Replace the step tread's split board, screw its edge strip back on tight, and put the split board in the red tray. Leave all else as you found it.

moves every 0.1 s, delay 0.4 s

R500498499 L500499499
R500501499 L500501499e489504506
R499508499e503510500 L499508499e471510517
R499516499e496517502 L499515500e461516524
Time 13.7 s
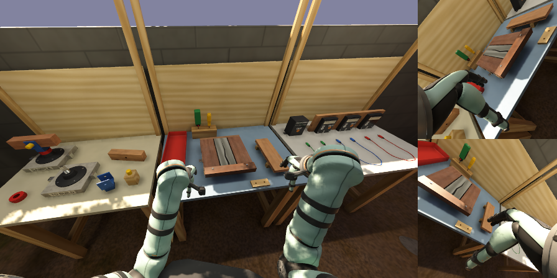C539 R568602323500600500513500599081t513490603i518589604m503590605e556619263 L483620328500600500487500401081t513510603i518411604m503411605e457626256 E508539

R499519500e485519505 L499518500e459517528
R499516500e482517507 L499516500e459511530
R499509499e485511506 L499510499e468504525
Re492503503 L500502498e484499513
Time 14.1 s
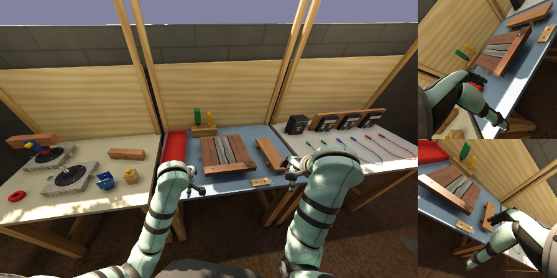C540 R568602323500600500513500599081t513490603i518589604m503590605e557618263 L483621327500600500487500401081t513510603i518411604m503411605e450625259 E508539

hold
hold
hold
hold
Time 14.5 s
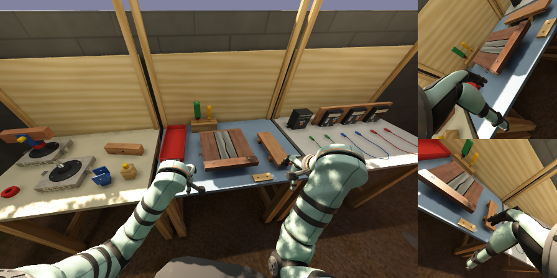C541 R568601320500600500513500599081t513490603i518589604m503590605e551617262 L482619325500600500487500401081t513510603i518411604m503411605e434622268 E508539

R500499500
B505496503
B513491507
B521485511
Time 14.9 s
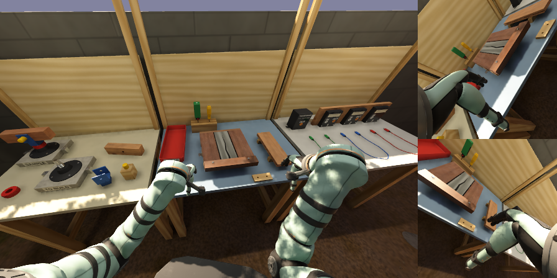C541 R568601321500600500513500599081t513490603i518589604m503590605e550618263 L482619325500600500487500401081t513510603i518411604m503411605e432622270 E508539

B528479515
B535474519
B541470522
L501499501 B547466524
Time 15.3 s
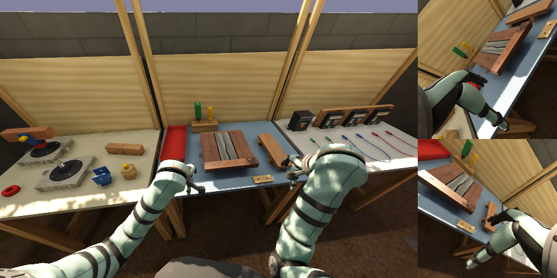C540 R568600321500600500513500599081t513490603i518589604m503590605e551618263 L483619326500600500487500401081t513510603i518411604m503411605e433622270 E508539

B551464526
B553462528
B554461529
B555461529
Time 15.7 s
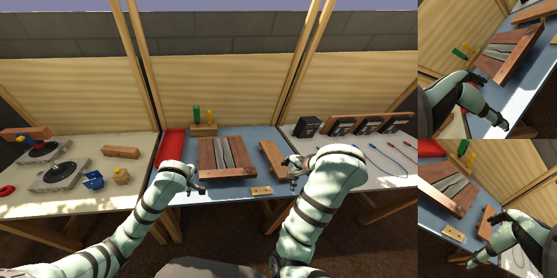C540 R568601321500600500513500599081t513490603i518589604m503590605e548618260 L483619325500600500486500401081t513510603i518411604m503411605e431622268 E508539

B553462528
B550464527
B546467525
B542470522
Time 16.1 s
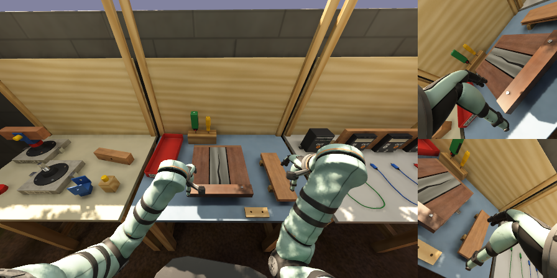C541 R568601321500600500513500599081t513490603i518589604m503590605e548618259 L482619325500600500487500401081t513510603i518411604m503411605e430622268 E508539

B535474519
B528479515
B520485511
B513491506
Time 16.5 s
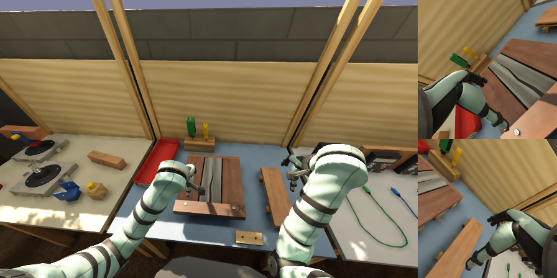C541 R567601320500600500513500599081t513490603i518589604m503590605e547618259 L482619325500600500487500401081t513510603i518411604m503411605e430622267 E508539

hold
hold
hold
hold
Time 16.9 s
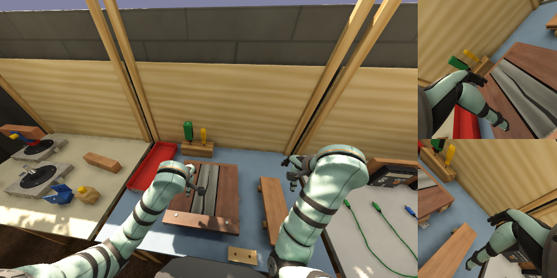C541 R567601320500600500513500599081t513490603i518589604m503590605e547618260 L482619324500600500487500401081t513510603i518411604m503411605e431622267 E508539

hold
hold
E495509
E483529
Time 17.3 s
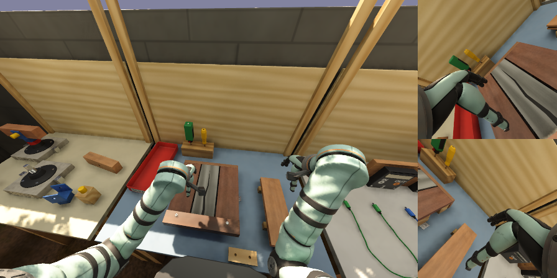C541 R568601321500600500513500599081t513490603i518589604m503590605e550618263 L483619325500600500487500401081t513510603i518411604m503411605e433623269 E508539

E471549
E468554
E476539
hold
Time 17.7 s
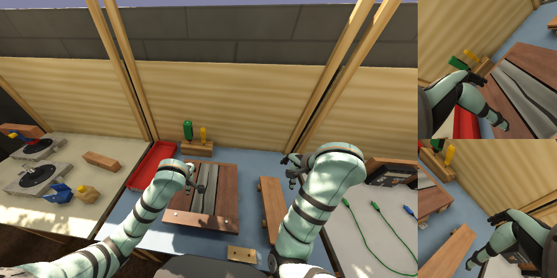C542 R567601322500600500512500599081t513490603i518589604m503590605e549617263 L481619325500600500488500401081t513510603i518411604m503411605e432622268 E507540

hold
hold
hold
hold
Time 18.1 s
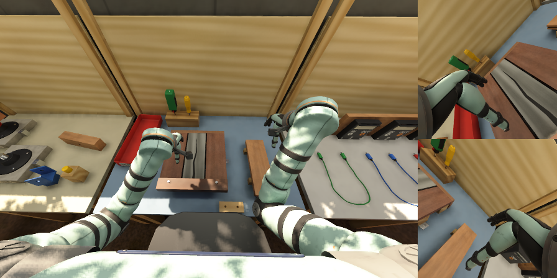C553 R555597332500600500500500600081t513490603i518589604m503590605e545614272 L470615325500600500499500400081t513510603i518411604m503411605e428618263 E501551

hold
R500501496504494502500t500502501i500498501m500497500e523509492 L495490517t500498501i500502501m500503500
R500504492508488504500t500505501i500495501m500495500e548516482 L490481535t500495501i500505501m500505500
R501506491509486506500m500495500e556515475 L489478541t500496501m500505500
R502505491509485506500t500503501i500499500m500499500e549511472 L490477541t500497501i500501500m500501500
R501504490509485506500t500510501i500496501m500498500e539507471 L489477541t500490501i500504501m500502500
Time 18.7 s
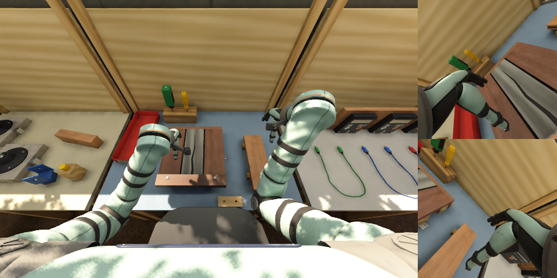C554 R554597333500600500499500600081t513490603i518589604m503590605e545613272 L469615325500600500501500400081t513510603i518411604m503411605e428618263 E500552

R499505490509486506500t500501500i500499500e531506470 L487477541t500498500i500501500
R499505491510486506500t500506501i500495501m500497500e526505469 L486477541t500494501i500505501m500503500
R499505491510485506500t500496499i500501499m500499500e520503470 L487478541t500504499i500499499m500501500
R500505491509485505500e511502473 L488480543
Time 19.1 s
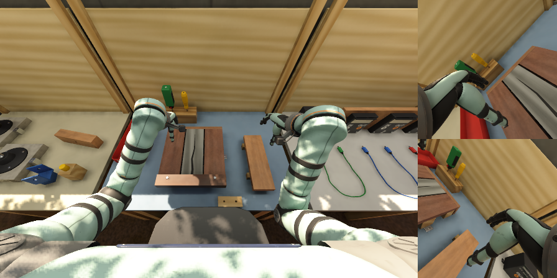C554 R554599330492599512480487597078t513494604i518584605m503585605e565619263 L464607342500600499500499400078t513506604i518416605m503415605e428611277 E500552

R501505492509486505500e509501475 L487483544
R500505492510486506500i500501500e511500476 L487488544i500499500
R500505492509486506500e508500479 L486492545
R500505492509486505500e502501484 L486495545
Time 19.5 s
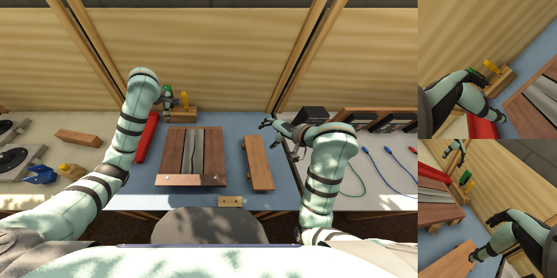C554 R553601327480595523462471588070t513499605i518581606m503583605e577621250 L459598360500600499500499400070t513501605i518419606m504417605e426600290 E500552

R500505492509486505500e498501487 L486498546
R500505492509486505500 L486500546
R500505492509486505500 L487500543
R500506492509486505500 L492500526
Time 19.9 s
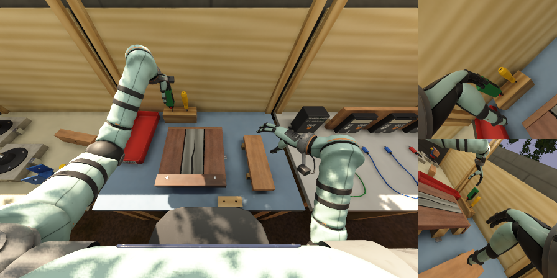C554 R553604324467590530447456573075t513496604i518583605m503583605e581621239 L453593380500600498500498400075t513504604i518417605m504417605e425586301 E500552

R500505492509487505500
R500502494506492503500 L498498499
R499499498502497501500 L498498498
hold
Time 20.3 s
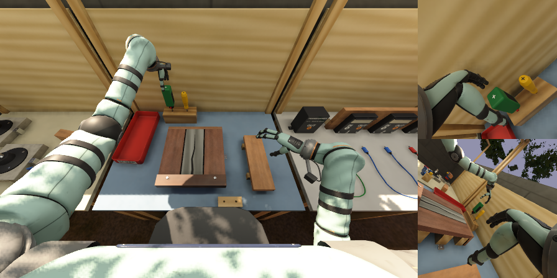C554 R553607321454582533438443553075t513496604i518583605m503583605e581622234 L448593400500600498500498400075t513504604i518417605m504417605e429570309 E500552

hold
R500499499
hold
R500498498 L500498498
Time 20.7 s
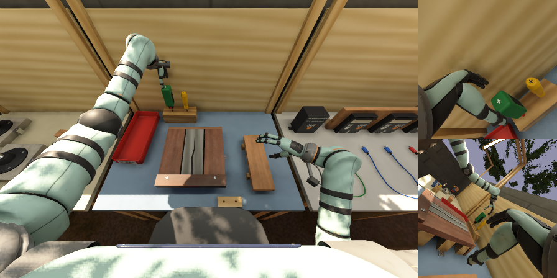C554 R552608319445576534435436540075t513496604i518583605m503583605e581621233 L447593402500600500501500400075t513504604i518417605m504417605e429568310 E500552

R500497497 L500497497
hold
hold
hold
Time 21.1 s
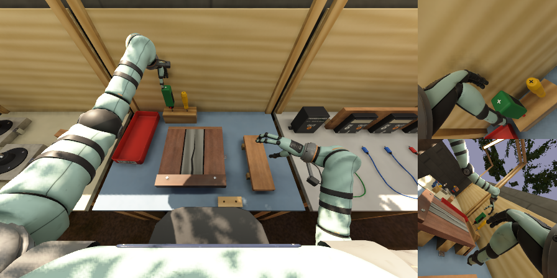C554 R552608319445577534435436540075t513496604i518583605m503583605e581621233 L447593402500600500501500400075t513504604i518417605m504417605e429568310 E500552

L498511499t500494500i500505500m500505500
L497525498500500499500
R499499499 L497530498t500495500i500505500m500505500
L499530499t500495500i500505500m500505500
L500530498t500495500i500505500m500505500
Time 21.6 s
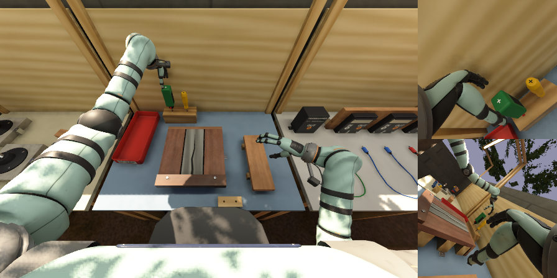C554 R552608318445577534435436540075t513496604i518583605m503583605e582621233 L447593402500600500501500400075t513504604i518417605m504417605e429568310 E500552

L500527498t500495500i500505500m500505500
L500516498t500495500i500505500m500505500
L500504499t500495500i500505500m500505500
Lt500495500i500505500m500505500
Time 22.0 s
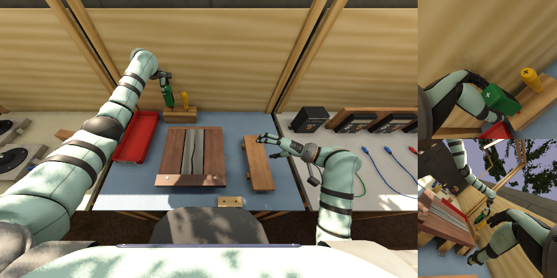C554 R552608318445577534435436540075t513496604i518583605m503583605e582621233 L446605402501600499501499400062t513498604i518423605m504423605e429573308 E500552

Lt500496500i500505500m500505500
Lt500496500i500505500m500505500
Lt500496500i500505500m500505500
Lt500496500i500505500m500505500
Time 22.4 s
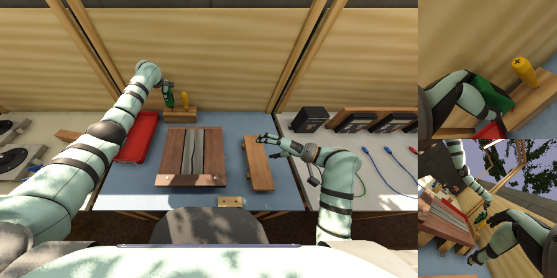C554 R552608318445577534435436540075t513496604i518583605m503583605e582621233 L446614402501600500501500400049t513492604i518430605m504430605e430576307 E500552

Lt500495500i500503500m500501500
Lt501482497i500510498m500504499
Lt502471492i500517495m500508497
Lt503468490i499520494m500511496
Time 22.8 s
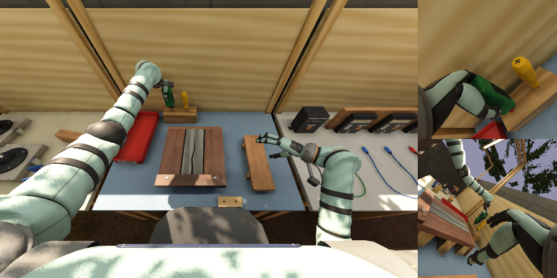C554 R552608318445577534435436540075t513496604i518583605m503583605e582621233 L446613402501600500501500400040t513488605i518435605m504435605e430576307 E500552

Lt503467489i499522493m500513496
Li499522494
hold
hold
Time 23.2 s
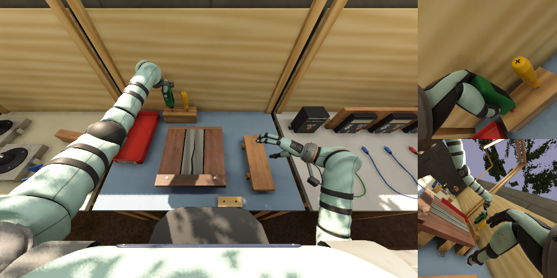C554 R552608318445577534435436540075t513496604i518583605m503583605e582621233 L446613402501600500501500400036t513486604i518437605m504436605e430576307 E500552

hold
L499480498
L499462498
L500454499
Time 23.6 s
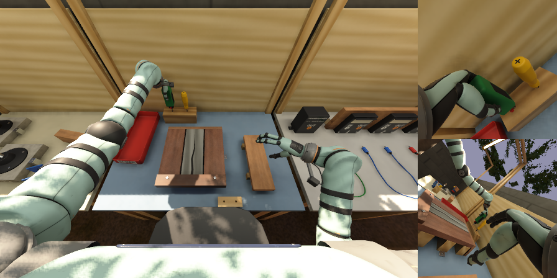C554 R552608318445577534435436540075t513496604i518583605m503583605e582621233 L446613402501600500501500400036t513485605i517437605m503437605e430576307 E500552

L501454497
L506458489500503500500
L511466479500506500500
L518479468500510500500
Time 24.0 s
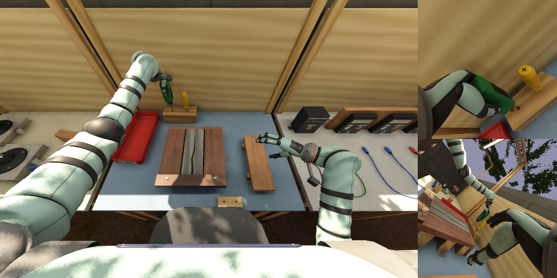C554 R552608318445577534435436540075t513496604i518583605m503583605e582621232 L446604402501600500501500400036t513485605i517437605m503437605e429574307 E500552

L523490459500513500500e492526487
L526495455500514500500e493527486
L526496454499514500500e496524487
L526496455499514500500t501468489
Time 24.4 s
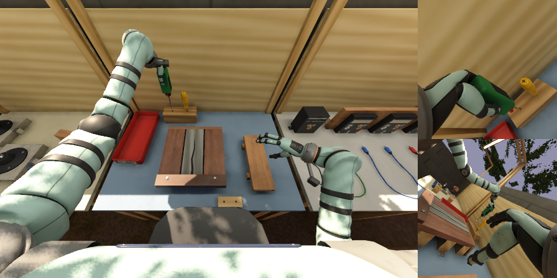C554 R552608318445577534435436540075t513496604i518583605m503583605e581621232 L450588396501600500494500400036t513485605i517437605m503437605e428572308 E500552

L527496455499514500500
L527496455499514500500
L526496454499514500500
L526496454499514499500
